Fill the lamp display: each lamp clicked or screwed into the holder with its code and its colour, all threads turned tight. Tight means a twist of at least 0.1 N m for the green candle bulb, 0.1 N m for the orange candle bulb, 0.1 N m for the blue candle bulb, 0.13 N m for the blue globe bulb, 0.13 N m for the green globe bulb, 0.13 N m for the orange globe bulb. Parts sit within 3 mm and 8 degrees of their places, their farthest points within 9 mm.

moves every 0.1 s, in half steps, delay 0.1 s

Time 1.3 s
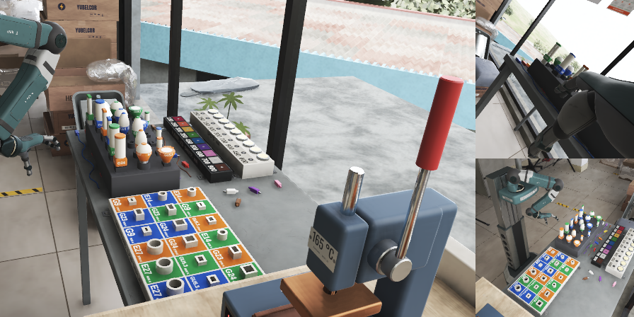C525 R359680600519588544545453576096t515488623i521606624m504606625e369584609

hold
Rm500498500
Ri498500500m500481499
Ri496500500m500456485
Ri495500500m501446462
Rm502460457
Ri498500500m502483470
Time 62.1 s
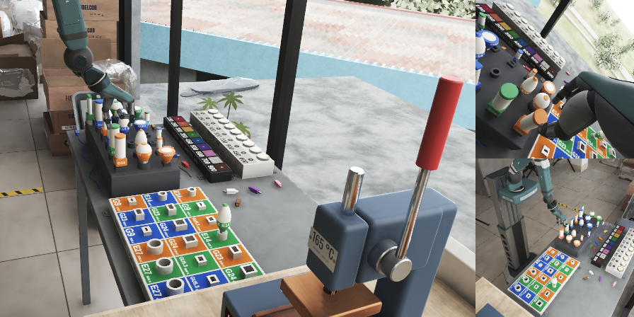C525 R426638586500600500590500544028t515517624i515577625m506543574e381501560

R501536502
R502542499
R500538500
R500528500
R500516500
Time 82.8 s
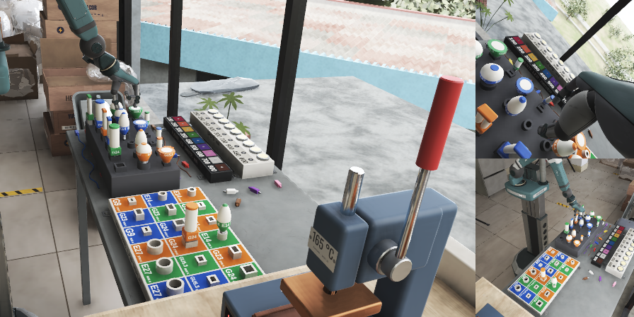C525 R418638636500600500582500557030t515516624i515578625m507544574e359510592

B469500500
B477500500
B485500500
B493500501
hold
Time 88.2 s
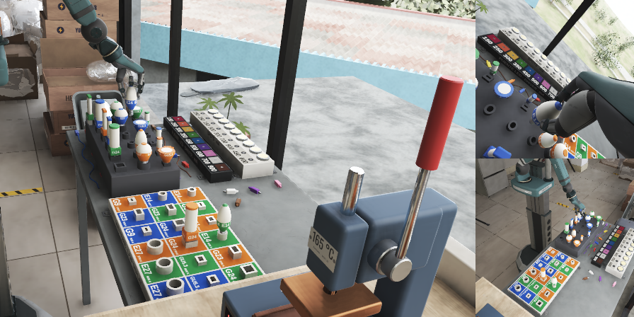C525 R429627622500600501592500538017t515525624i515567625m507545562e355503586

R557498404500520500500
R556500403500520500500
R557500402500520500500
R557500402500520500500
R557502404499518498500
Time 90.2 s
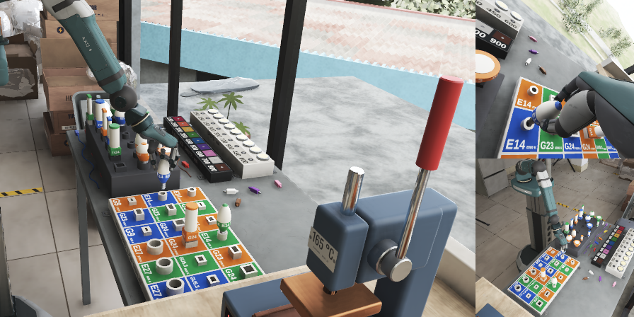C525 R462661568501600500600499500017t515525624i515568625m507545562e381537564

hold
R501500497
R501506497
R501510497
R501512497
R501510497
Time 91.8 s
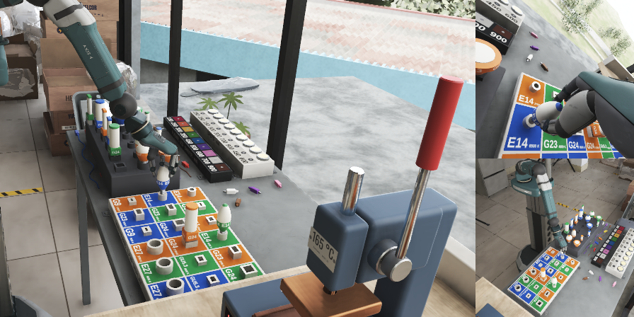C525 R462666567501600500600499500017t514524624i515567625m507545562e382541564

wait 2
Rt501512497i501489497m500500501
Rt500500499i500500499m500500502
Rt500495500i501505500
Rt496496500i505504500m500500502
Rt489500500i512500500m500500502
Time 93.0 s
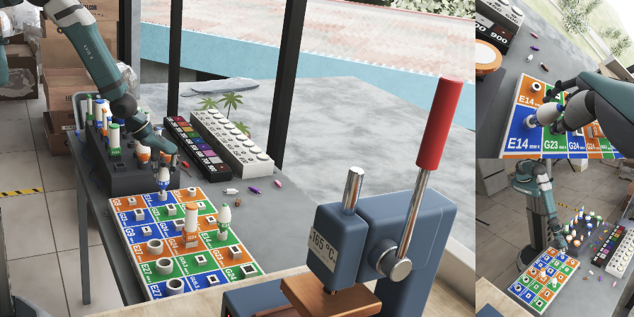C525 R462666568501600500600499500007t497531624i533561625m507545568e382541564

Rt512508500i493489497m500500501
hold
Rt511506500i493491497
Rt512507499i492491496
Rt513508498i491491496
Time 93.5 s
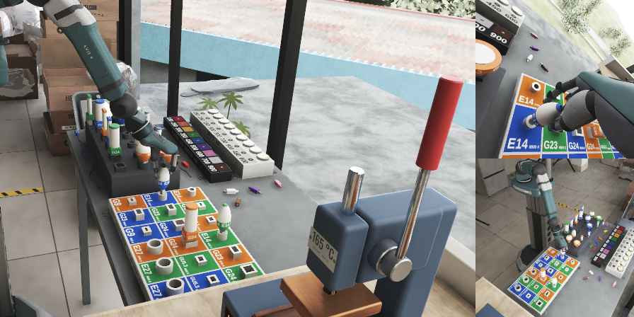C525 R462666568501600500600499500009t501529625i529562626m507545568e382541564

Rt513509497i491491495
Rt514511497i492490496
Rt513512497i493488496m500500501
Rt511513496
Rt505500499i497500500
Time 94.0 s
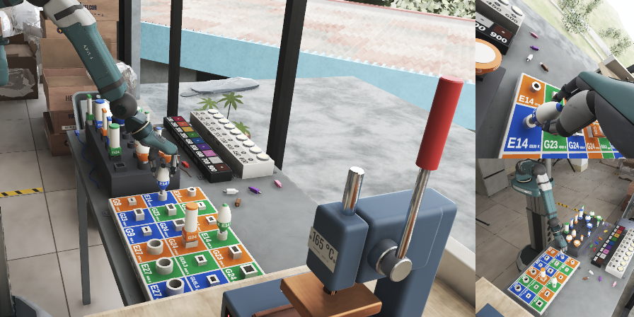C525 R462666567501600500600499500017t514524625i515567625m507545569e382541564

Rt502498499i499503500
Rt502496500i500505500
Rt499497500i501503500
Rt491499500i508501500
Rt484504500i515496500
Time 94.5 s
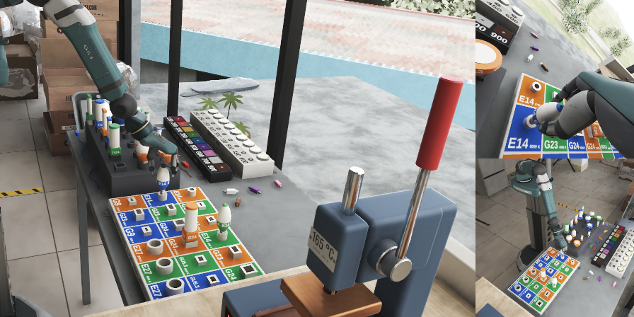C525 R462666568501600500600499500023t512520624i517571625m507545569e382541564

Rt482509500i517492500
R500500500t489510500i510491500
Rt499511500i502490499
Rt508513499i495488497
Rt510513499i492487496
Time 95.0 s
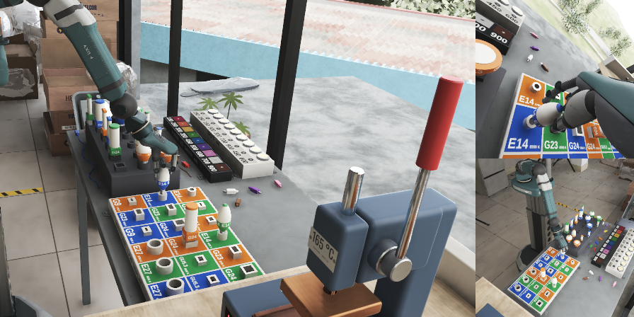C525 R462666568501600500600499500005t498532625i533560625m507545569e382542564

Rt511507500i493490497
Rt511506500i493491497
Rt512506499i492491496
Rt513507498i492491496
Rt514509498i492491496
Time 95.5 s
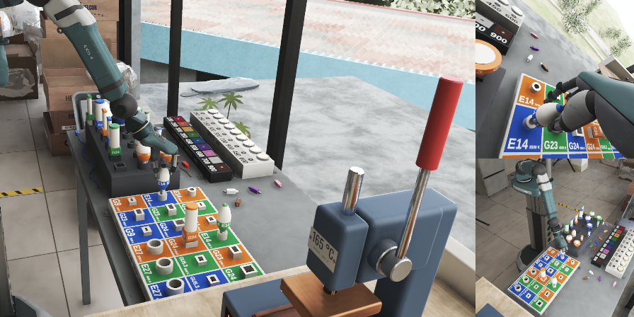C525 R462666568501600500600499500011t502528625i527563625m507545569e382542564

Rt514510497i492490496
Rt513512497i492489496
Rt512513496i494488496
Rt510514496
Rt504500499i498502500
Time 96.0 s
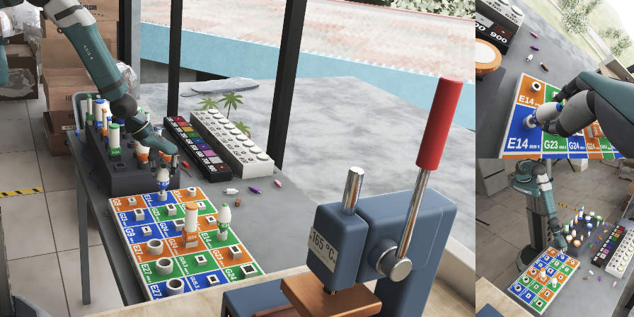C525 R462666567501600500600499500017t514523625i515566625m507545569e382542564

Rt502497500i499505500
Rt500497500i499505500
Rt495498500i505503500
Rt487502500i513498500
Rt482507500i517493500
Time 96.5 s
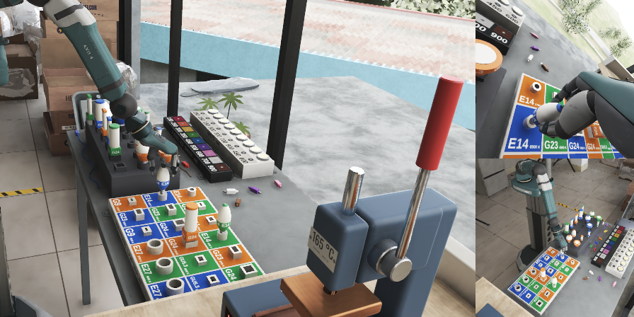C525 R462666568501600500600499500023t509520625i521571625m507545569e382542564

Rt485509500i514492500
Rt494510499i505491499
Rt505512500i497489498
Rt510513499i492487496
Rt511508500i493490497
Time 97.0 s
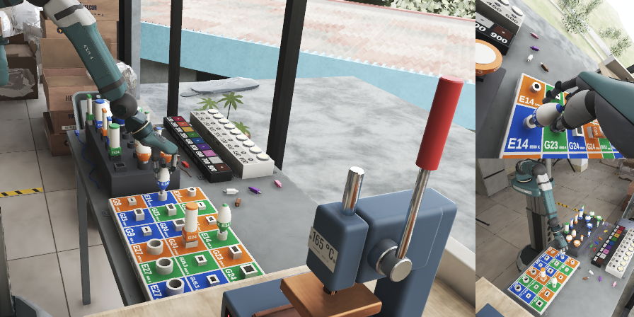C525 R462666568501600500600499500005t498532625i532560625m507545569e382542564

Rt511507500
Rt512507500i494491497
Rt512507498i492491496
Rt513508498i491491496
Rt514509497i491491496
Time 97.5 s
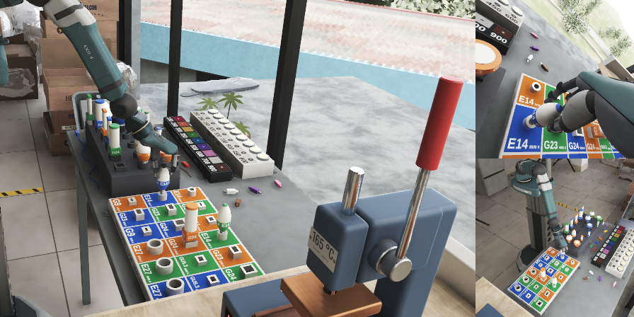C525 R462666568501600500600499500012t503527625i526564625m507545569e382542564

Rt514511497i493490496
Rt513513496i494489496
hold
Rt504500499i497501500
Rt502497499i499504500
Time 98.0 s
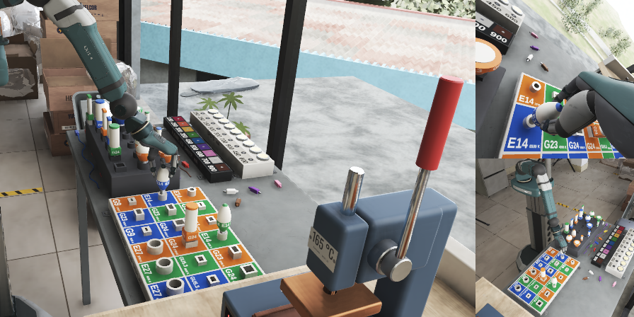C525 R462666567501600500600499500018t514523624i515567625m507545569e382542564

Rt502496500i499505500
R500500500t498498500i502503500
Rt490500500i510500500
Rt483505500i516495500
Rt483509500i516492500
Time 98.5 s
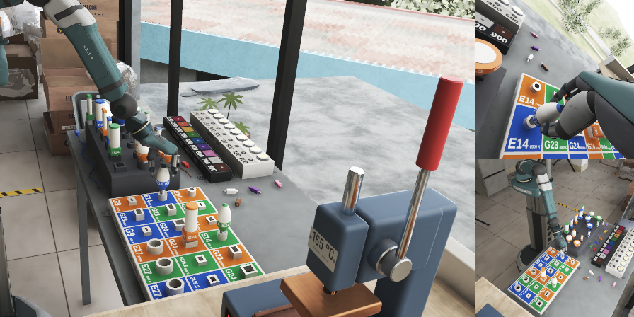C525 R462667568501600500600499500021t505521624i525570625m507545569e382542564

Rt490510500i508491500
Rt501511500i500490499
Rt509513499i494487497
Rt510512499i492487496
Rt511507500i493490497
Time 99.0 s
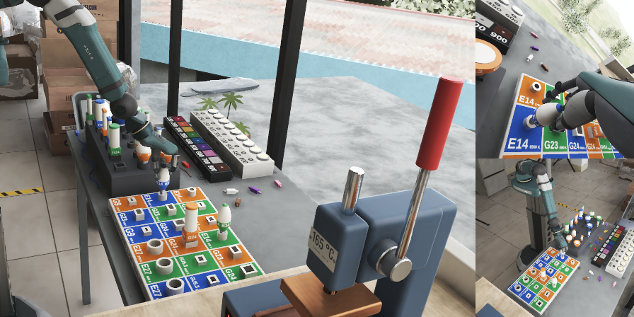C525 R462666568501600500600499500005t498532624i532560625m507545569e382542564

Ri493491497
Rt512507499i493491496
Rt513508498i492491496
Rt514509497i492491495
Rt514510497i492490496
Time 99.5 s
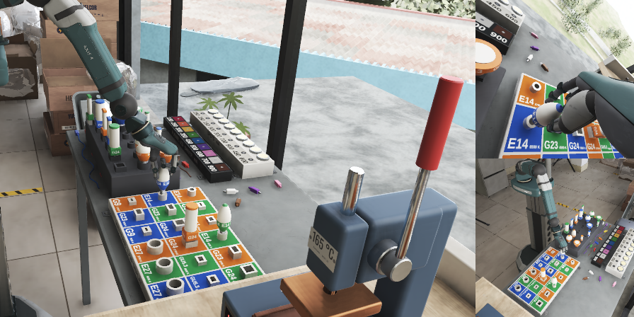C525 R462667568501600500600499500013t504527625i525565625m507545569e382542564

Rt513512497i492489496
Rt512513496
hold
Rt503499499i498502500
Rt502496500i499505500
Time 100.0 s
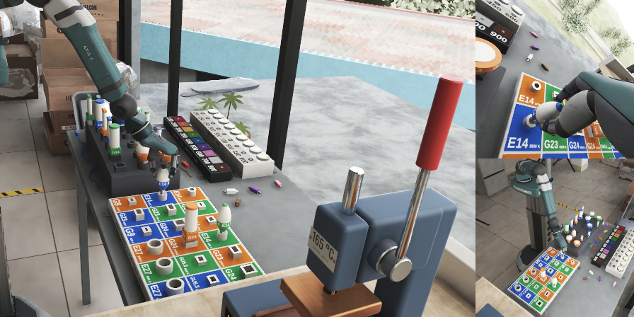C525 R462667567501600500600499500018t515523624i515567625m507545569e382542564

Rt500496500i500505500
Rt493499500i506502500
Rt485503500i514497500
Rt482508500i518492500
Rt487510500i512491500
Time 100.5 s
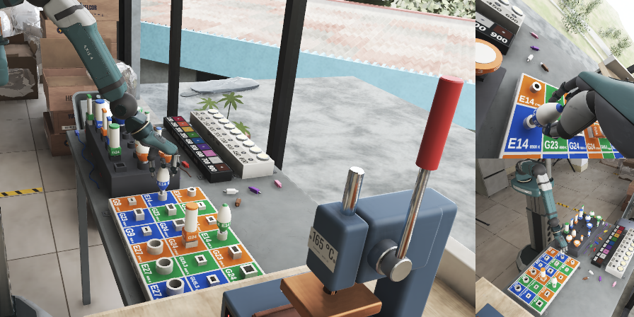C525 R462666568501600500600499500019t501523625i529568625m507545569e382542564

Rt497511500i503491499
Rt506512500i495489498
Rt510513499i492487497
Rt511507500i493490497
Rt511506500
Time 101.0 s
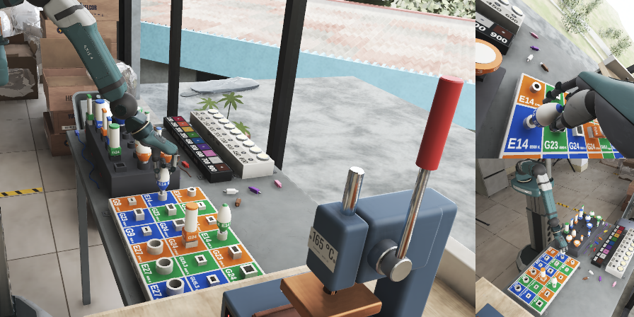C525 R462666568501600500600499500006t499532625i531560625m507545569e382542564

Rt512507499i493491496
R497502499t512508498i492491496
Rt513509498i491491496
Rt514510497i492490496
Rt514511497i493489496
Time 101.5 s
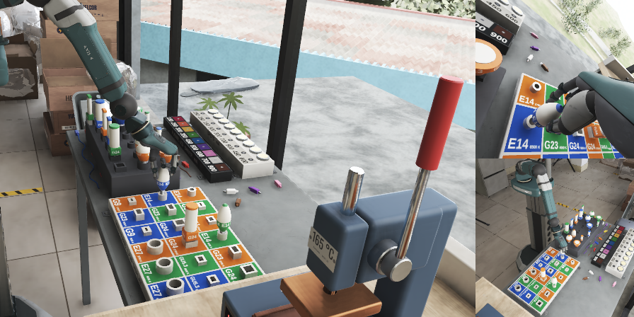C525 R462667568501600500600499500015t506526625i522565626m507545569e382542564

Rt513513496i495488496
hold
Rt504500500i498501500
Rt502497500i499504500
Rt501496500i499505500
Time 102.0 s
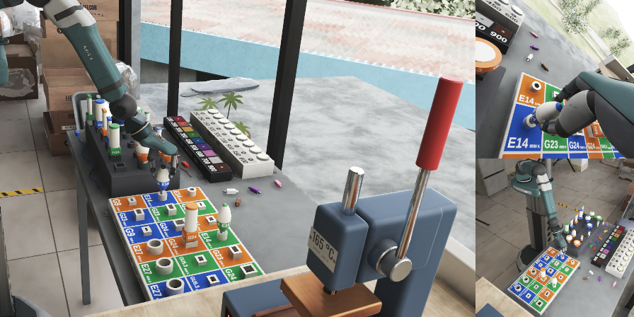C525 R462667567501600500600499500020t515522625i515569625m507545569e382542564

Rt497497500i504503500
Rt488501500i511499500
Rt482506500i516494500
Rt483509499i514492499
Rt493510499i507491499
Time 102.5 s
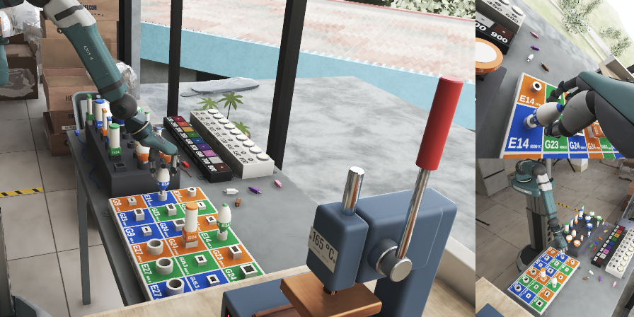C525 R462667568501600500600499500018t500523625i529568625m507545569e382542564

Rt503512499i499489498
Rt510513499i494487497
Rt512508500i493489497
hold
Rt511506500i492491497
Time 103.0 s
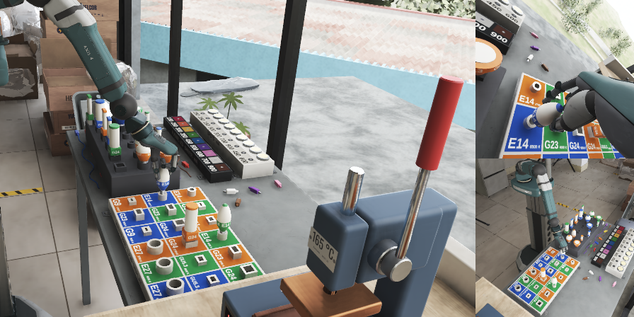C525 R462667568501600500600499500006t500532624i532560625m507545569e382542564

Rt512507499i492491496
Rt513508498i491491496
Rt513509497i491491496
Rt514510497i492490496
Rt512512497i493488496
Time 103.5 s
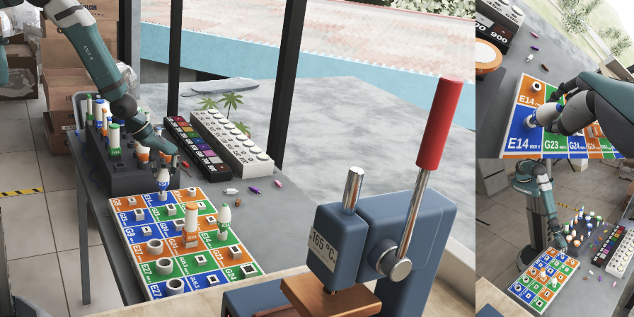C525 R462667568501600500600499500016t508525625i521566625m507545569e382542564

R500500500t511514496
Rt505500500i496501500
Rt503498499i499503500
Rt502496500i500505500
Rt499497500i501503500
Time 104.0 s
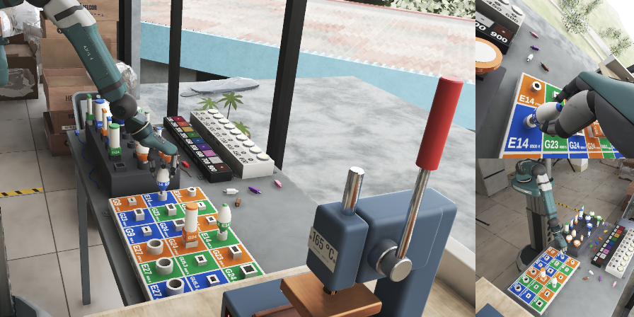C525 R462667568501600500600499500021t515521624i515570625m507545569e382542564

Rt491500500i508501500
Rt484504500i515496500
Rt482509500i517492500
Rt489510500i510491500
Rt499511500i502490499
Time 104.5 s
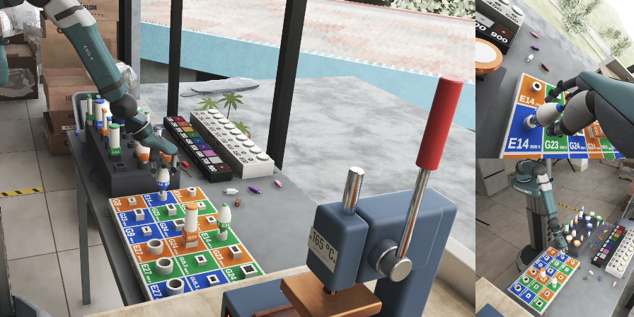C525 R462667568501600500600499500013t496526625i533564626m507545569e382542564

Rt507513499i494488497
Rt510513499i492487496
Rt511507500i493490497
Rt511506500i493491497
Rt512506499i492491496
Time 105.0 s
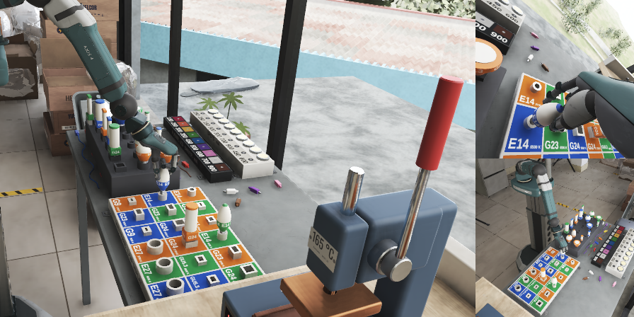C525 R462667568501600500600499500007t499531625i530561625m507545569e382542564

Rt513508498i492491496
Rt514509497i492491495
Rt514510497i492490496
Rt513512497i493489496
Rt512514496i495488496
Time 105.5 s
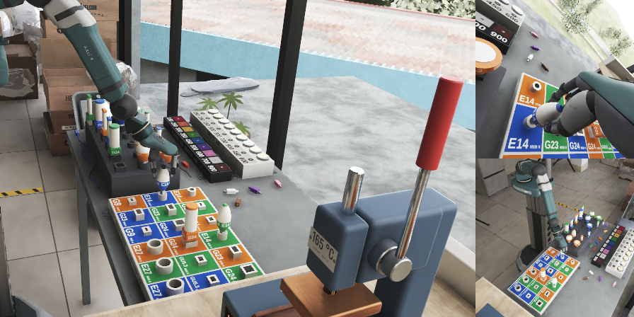C525 R462667568501600500600499500017t510524625i519566625m507545569e382542564

Ri498488497
Rt504500499i498502500
Rt502496500i499505500
Rt501496500
R500500500t495498500i505503500
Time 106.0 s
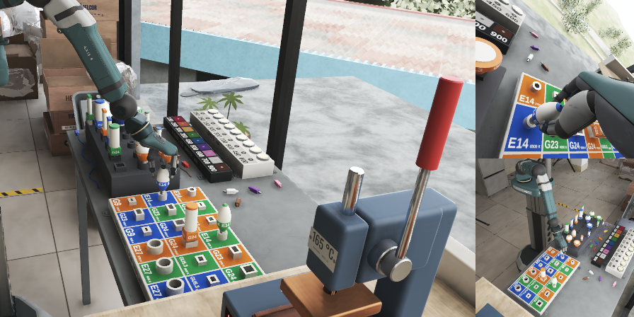C525 R462667568501600500600499500022t515520625i515570625m507545569e382542564

Rt487502500i513498500
Rt482507500i517493500
Rt484509500i513492500
Rt494511499i505491499
Rt505513499i497489498
